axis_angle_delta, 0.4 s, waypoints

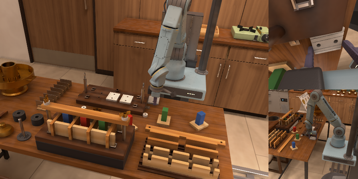R 386 -56 15, -7 0 -100, -100 -4 7, 72. Base. Camera 1417 53 704, -84 -18 -51, -24 97 5

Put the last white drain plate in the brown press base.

position: -0.1 0.0 -0.2; rotation: 0.06 -1.00 -0.02 4.0
